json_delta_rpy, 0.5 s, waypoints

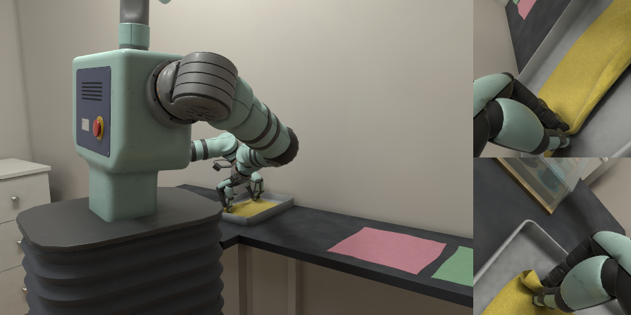R 382 210 21, 0 0 -100, -22 98 0, 0, tips 11 30 106, 15 39 104, 4 39 105. L 530 257 20, 14 3 -99, -36 93 -2, 0, tips 11 -31 106, 17 -40 105, 4 -40 106. Base. Camera -338 -905 429, 56 81 -18, 82 -57 -2

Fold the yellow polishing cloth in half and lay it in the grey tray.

{"right": {"position": {"x": -1.6, "y": 5.5, "z": -3.9}, "rotation": {"roll": 0.0, "pitch": -0.1, "yaw": -0.2}, "thumb": {"thumb_x": 3.1, "thumb_y": 19.7, "thumb_z": -6.6}, "index": {"index_x": 2.0, "index_y": -10.2, "index_z": -4.2}, "middle": {"middle_x": 0.3, "middle_y": -5.6, "middle_z": -3.1}}, "left": {"position": {"x": -1.2, "y": 5.8, "z": -2.9}, "rotation": {"roll": 0.1, "pitch": 0.0, "yaw": 0.0}, "thumb": {"thumb_x": 2.6, "thumb_y": -18.9, "thumb_z": -6.9}, "index": {"index_x": -0.5, "index_y": 9.9, "index_z": -4.3}, "middle": {"middle_x": 0.2, "middle_y": 6.6, "middle_z": -3.8}}, "base": {"forward": 0.1, "left": -0.2, "turn_left": 0.0}}
